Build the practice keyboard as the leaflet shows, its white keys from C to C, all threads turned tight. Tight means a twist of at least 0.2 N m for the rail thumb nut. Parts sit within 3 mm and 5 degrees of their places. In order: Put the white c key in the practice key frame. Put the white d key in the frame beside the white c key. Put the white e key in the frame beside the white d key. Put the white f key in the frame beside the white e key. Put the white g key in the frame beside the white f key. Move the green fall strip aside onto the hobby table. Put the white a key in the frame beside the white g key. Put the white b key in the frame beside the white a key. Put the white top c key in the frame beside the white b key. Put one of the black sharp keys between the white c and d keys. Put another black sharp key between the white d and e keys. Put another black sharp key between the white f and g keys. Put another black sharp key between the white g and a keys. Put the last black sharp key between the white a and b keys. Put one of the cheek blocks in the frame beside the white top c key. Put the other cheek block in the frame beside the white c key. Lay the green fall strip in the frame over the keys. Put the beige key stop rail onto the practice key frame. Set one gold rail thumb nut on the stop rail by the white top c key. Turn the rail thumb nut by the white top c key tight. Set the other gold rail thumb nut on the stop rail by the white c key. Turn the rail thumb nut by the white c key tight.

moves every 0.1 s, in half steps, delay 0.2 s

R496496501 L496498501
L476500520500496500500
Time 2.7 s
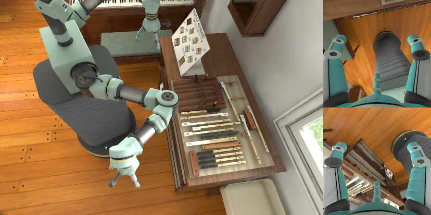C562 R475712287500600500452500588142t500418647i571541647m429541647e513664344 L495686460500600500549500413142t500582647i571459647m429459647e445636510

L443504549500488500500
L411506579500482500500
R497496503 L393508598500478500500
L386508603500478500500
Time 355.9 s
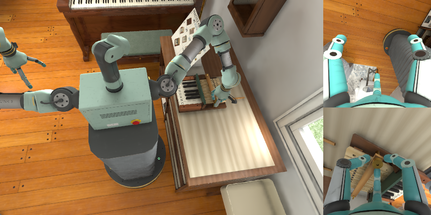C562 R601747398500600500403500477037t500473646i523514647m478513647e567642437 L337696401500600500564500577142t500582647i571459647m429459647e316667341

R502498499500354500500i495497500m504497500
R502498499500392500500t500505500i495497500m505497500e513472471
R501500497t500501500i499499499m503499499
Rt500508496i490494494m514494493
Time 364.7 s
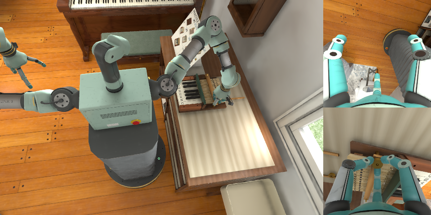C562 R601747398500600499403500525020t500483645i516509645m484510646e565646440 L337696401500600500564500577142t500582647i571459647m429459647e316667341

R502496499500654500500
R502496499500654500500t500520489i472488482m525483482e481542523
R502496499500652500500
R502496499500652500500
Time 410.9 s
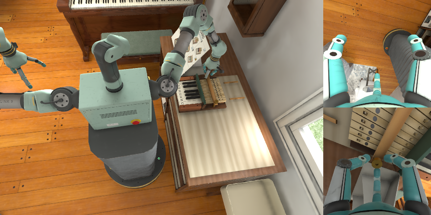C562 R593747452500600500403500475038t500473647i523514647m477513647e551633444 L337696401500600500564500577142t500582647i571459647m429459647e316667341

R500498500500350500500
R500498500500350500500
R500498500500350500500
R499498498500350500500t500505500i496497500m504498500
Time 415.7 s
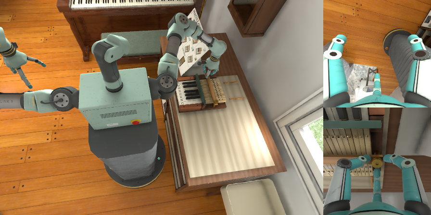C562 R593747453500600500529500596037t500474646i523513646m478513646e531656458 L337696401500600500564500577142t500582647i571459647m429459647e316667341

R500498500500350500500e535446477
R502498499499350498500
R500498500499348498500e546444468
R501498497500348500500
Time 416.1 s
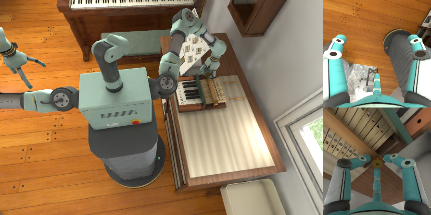C562 R593747452500600500452500588037t500474646i523513646m478513646e536647455 L337696401500600500564500577142t500582647i571459647m429459647e316667341

R499498498500348500500
R502498499500350500500
R500498500500350500500
R502498499500350500500
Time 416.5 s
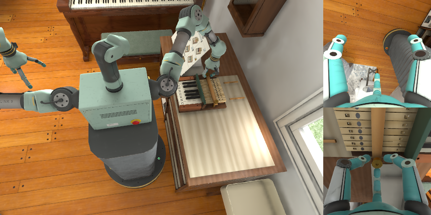C562 R593747452500600500403500526037t500474646i523513646m478513646e544638449 L337696401500600500564500577142t500582647i571459647m429459647e316667341

R500498500500348500500
R502498499500350500500
R502498499500350500500
R502498499500350500500
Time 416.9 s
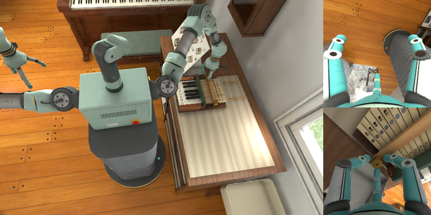C562 R593747452500600500415500448037t500474646i523513646m478513646e552632442 L337696401500600500564500577142t500582647i571459647m429459647e316667341

R500498500500350500500
R500498500500350500500t500503500i497498500m503498500
R500498500500350500500t500510500i491495500m509495500
R499498498500356500500t500506498i492495497m508496497
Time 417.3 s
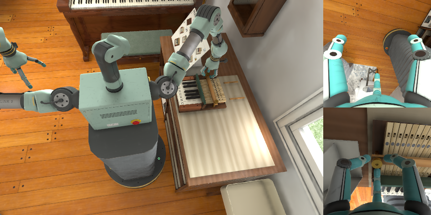C562 R593747452500600500489500401037t500474646i523513646m478513646e562628434 L337696401500600500564500577142t500582647i571459647m429459647e316667341

R499496498502394499500t500501500i498499500m501499500
R501496497502438499500t500503499i495497498m506497498
Rt500515494i482490491m518490491
Rt500523489i473484482m528485482
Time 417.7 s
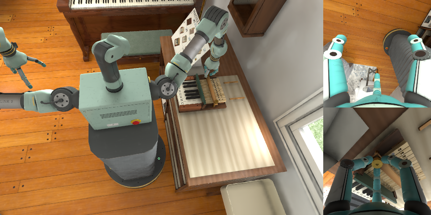C562 R593747452500600500552500415025t500479646i517510646m482510646e566627430 L337696401500600500564500577142t500582647i571459647m429459647e316667341

Rt500520490i476486484m525487484
Rt500517491i479487486m523488486
R501498497500508500500t500516492i480487487m522488487
R501498497500546500500
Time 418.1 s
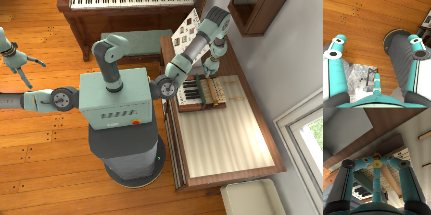C562 R593747453501600500562500421020t500482646i515509645m484509646e567627428 L337696401500600500564500577142t500582647i571459647m429459647e316667341

R501498497500590500500t500515492m521489487
R502498499500624500500i480488487
R502498499500642500500
R502498499500648500500t500517491i478488486m522487486
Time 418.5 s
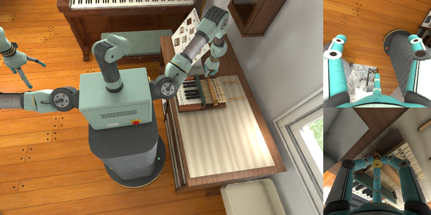C562 R593747452500600500539500408020t500482646i516509645m484509646e566627430 L337696401500600500564500577142t500582647i571459647m429459647e316667341

R502496499502650499500t500520490i475486484m525486484
R502498499502650499500t500522487i472485480m528484480
R501498497502650499500t500523487i471484479m529483479
R501496497502650499500
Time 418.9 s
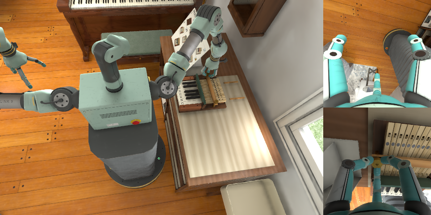C562 R593747452500600500462500408020t500482645i515509645m484509645e559628436 L337696401500600500564500577142t500582647i571459647m429459647e316667341

R501496497501650502500i472483479
R501496497501650502500
R502496499500650500500e442546547
R500496500502650499500
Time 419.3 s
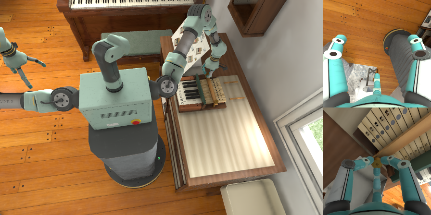C562 R593747452500600500404500473020t500482645i515509645m484509645e549634445 L337696401500600500564500577142t500582647i571459647m429459647e316667341

R500496500502650499500
R502496499502650499500
R502496499500650500500e449560535
R502496499500650500500
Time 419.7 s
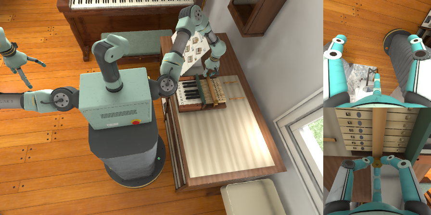C562 R593747452500600500409500542020t500482645i515509645m484509645e542639450 L337696401500600500564500577142t500582647i571459647m429459647e316667341

R502496499500650500500
R501496497502652499500e461558524
R501496497502652499500t500517491i478488486m522487486
R501496497502652499500t500506497i492496496m508495496
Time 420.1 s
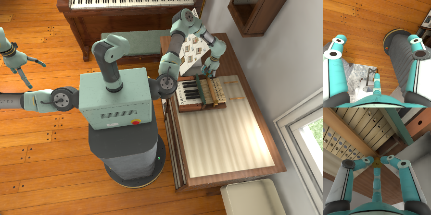C562 R593747452500600500468500595020t500482645i515509645m485509645e535649455 L337696401500600500564500577142t500582647i571459647m429459647e316667341

R501496497500644500500t500499500i501500500m499500500e473552514
R501498497501606502500t500498500i501501500m498501500
Rt500497500i502501500m497501500
Rt500497500i502502500m497501500
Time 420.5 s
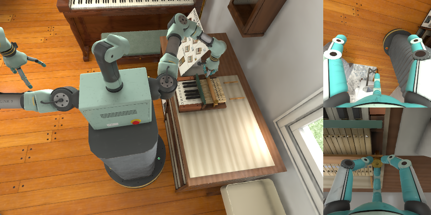C562 R593747452501600500545500589024t500480646i517509646m483510646e530658458 L337696401500600500564500577142t500582647i571459647m429459647e316667341

R502498499500508500500t500495500i504503500m495502500
hold
Rt500497501
Rm499501501
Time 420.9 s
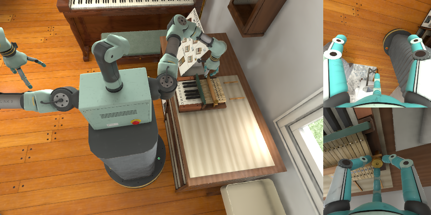C562 R593747452500600500560500580032t500476646i521512646m479512646e529660459 L337696401500600500564500577142t500582647i571459647m429459647e316667341

Ri501501501
hold
R501500497
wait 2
R501500497500456500500
R501500497500410500500
R501498497500372500500e523454488
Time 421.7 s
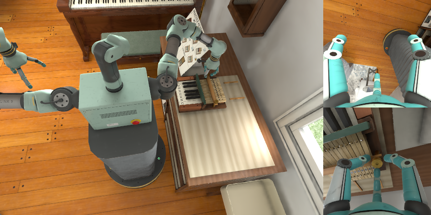C562 R593747453500600500560500580037t500474647i523513647m477513647e529660459 L337696401500600500564500577142t500582647i571459647m429459647e316667341

R502498499500356500500
R502498499500352500500
R502498499500350500500e533446480
R500498500500348500500
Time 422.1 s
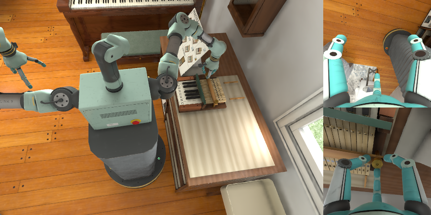C562 R593747452500600500510500599037t500474647i523513647m477513647e532654458 L337696401500600500564500577142t500582647i571459647m429459647e316667341

R499498498500348500500e540444473
R500498500500348500500
R501498497500350500500e545446466
R502498499499350498500
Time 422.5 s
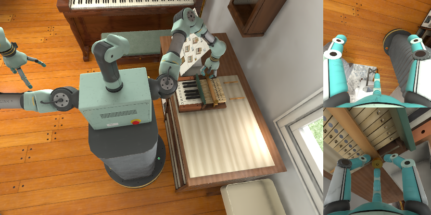C562 R593747453500600500435500576037t500474647i523513647m477513647e537646454 L337696401500600500564500577142t500582647i571459647m429459647e316667341

R502498499499350498500
R502498499499348498500e554454458
R500498500500348500500
R502498499500348500500
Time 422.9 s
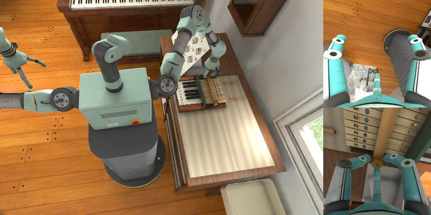C562 R593747452500600500400500506037t500474647i523513647m477513647e545638448 L337696401500600500564500577142t500582647i571459647m429459647e316667341

R505498497500348500500i502496500
R508498498499348498500i504492500
R502498499500350500500
R500498500500350500500
